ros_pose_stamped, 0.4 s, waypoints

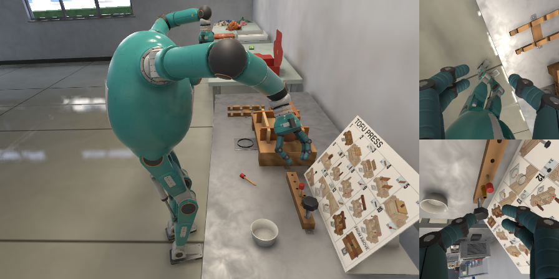R 394 -511 914, 11 -53 -84, 99 5 10, 36, tips 0 -27 145, 12 26 146, -12 26 146. L 310 330 1068, 1 0 -100, 71 -70 0, 56, tips 0 37 146, 12 -36 147, -12 -36 146. Base. Camera -41 -1134 1418, 19 84 -51, 97 -25 -5
right_pose: {position: {x: 0.3936, y: -0.5114, z: 0.9141}, orientation: {x: 0.670, y: 0.686, z: -0.159, w: 0.235}}
right_gripper: {position: 0.0358}
right_thumb: {thumb_x: 0.0000, thumb_y: -0.0271, thumb_z: 0.1450}
right_index: {index_x: 0.0115, index_y: 0.0259, index_z: 0.1463}
right_middle: {middle_x: -0.0115, middle_y: 0.0257, middle_z: 0.1463}
left_pose: {position: {x: 0.3100, y: 0.3300, z: 1.0676}, orientation: {x: 0.922, y: 0.386, z: 0.003, w: 0.001}}
left_gripper: {position: 0.0559}
left_thumb: {thumb_x: 0.0000, thumb_y: 0.0369, thumb_z: 0.1456}
left_index: {index_x: 0.0115, index_y: -0.0359, index_z: 0.1468}
left_middle: {middle_x: -0.0115, middle_y: -0.0361, middle_z: 0.1464}
base: {forward: 0.0000, left: 0.0000, turn_left: 0.000}

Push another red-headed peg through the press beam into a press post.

right_pose: {position: {x: 0.4052, y: -0.5377, z: 0.8674}, orientation: {x: 0.590, y: 0.729, z: -0.213, w: 0.273}}
right_gripper: {position: 0.0364}
right_thumb: {thumb_x: 0.0000, thumb_y: -0.0274, thumb_z: 0.1451}
right_index: {index_x: 0.0115, index_y: 0.0268, index_z: 0.1461}
right_middle: {middle_x: -0.0115, middle_y: 0.0266, middle_z: 0.1460}
left_pose: {position: {x: 0.3100, y: 0.3301, z: 1.0676}, orientation: {x: 0.922, y: 0.386, z: 0.003, w: 0.001}}
left_gripper: {position: 0.0562}
left_thumb: {thumb_x: 0.0000, thumb_y: 0.0378, thumb_z: 0.1456}
left_index: {index_x: 0.0115, index_y: -0.0360, index_z: 0.1468}
left_middle: {middle_x: -0.0115, middle_y: -0.0358, middle_z: 0.1464}
